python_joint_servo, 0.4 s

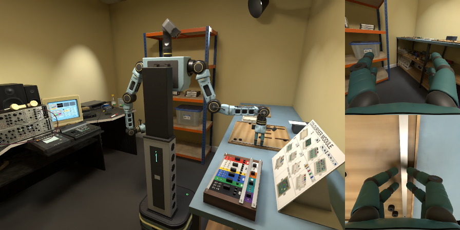R joints -3 17 80 76 6 -92 101, 110 -642 877, -1 0 -100, -100 2 1, 16, tips 19 -16 131, 19 16 131, -19 16 131, -19 -16 131. L joints -9 34 -79 37 48 96 89, 205 260 848, 83 -54 10, -55 -84 4, 112, tips 19 66 131, 19 -66 131, -19 -66 131, -19 66 131. Torso joints 882. Base. Camera -1107 -604 1401, 86 43 -28, 44 -90 -2
right.servo_j([-0.052, 0.293, 1.395, 1.324, 0.097, -1.607, 1.765])
right.gripper.move(0.016)
right.move_thumb(0.019, -0.016, 0.131)
right.move_index(0.019, 0.016, 0.131)
right.move_middle(-0.019, 0.016, 0.131)
right.move_ring(-0.019, -0.016, 0.131)
left.servo_j([-0.154, 0.595, -1.382, 0.649, 0.830, 1.677, 1.549])
left.gripper.move(0.112)
left.move_thumb(0.019, 0.066, 0.131)
left.move_index(0.019, -0.066, 0.131)
left.move_middle(-0.019, -0.066, 0.131)
left.move_ring(-0.019, 0.066, 0.131)
torso.move(0.882)
base.move(0.000, 0.000, 0.000)

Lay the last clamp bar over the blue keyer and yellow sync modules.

right.servo_j([-0.039, 0.298, 1.383, 1.314, 0.089, -1.603, 1.776])
